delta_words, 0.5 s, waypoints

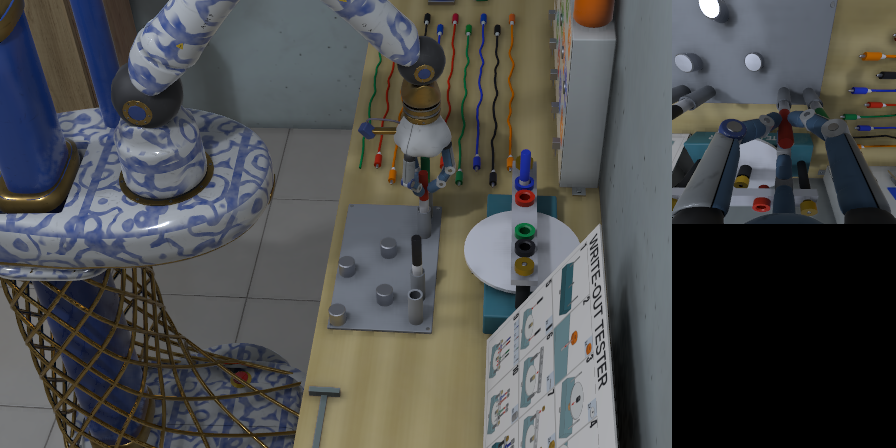R 59 1187 1354, 0 100 0, 59 0 81, 10, tips 0 -12 146, 12 7 146, -11 7 146. Base. Camera 1302, -5 68 73, 100 7 0

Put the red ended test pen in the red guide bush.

R right 2 up 58 close 10t500517490i477487484m522488484 B500500500
